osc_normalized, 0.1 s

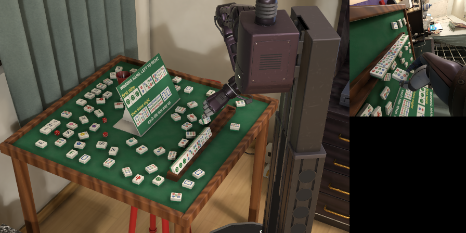R 180 -236 117, 50 -36 -79, 63 77 5, 13, tips 13 21 104, 12 56 105, 6 37 53, -8 35 47, -18 35 43. Base. Camera 476 1558 1367, -8 -82 -57, -100 10 0

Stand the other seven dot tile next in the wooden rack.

[-0.073, -0.020, -0.062, -0.056, -0.048, 0.024, 0.99, 0.000, 0.000, 0.000, 0.000, 0.000, 0.000, 0.000, 0.000, 0.000, 0.000, 0.000, 0.000, 0.000, 0.000, 0.000, 0.000, 0.000, 0.000]
